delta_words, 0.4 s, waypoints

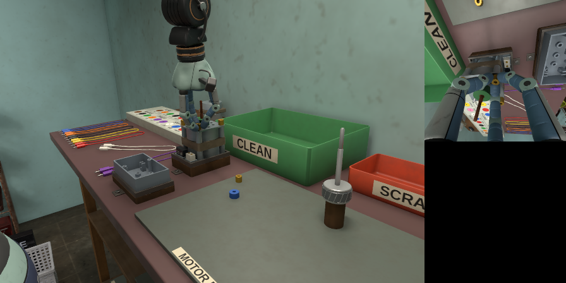R -42 177 678, 2 99 16, -100 1 8, 8, tips 0 -12 147, 11 6 147, -10 6 147. Base. Camera 300, -1 31 95, 100 5 0

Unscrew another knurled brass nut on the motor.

R left 1 down 1 tipaway 1 ccw 35 tipright 6 close 8t500499500i501501500m499501500 B500500500
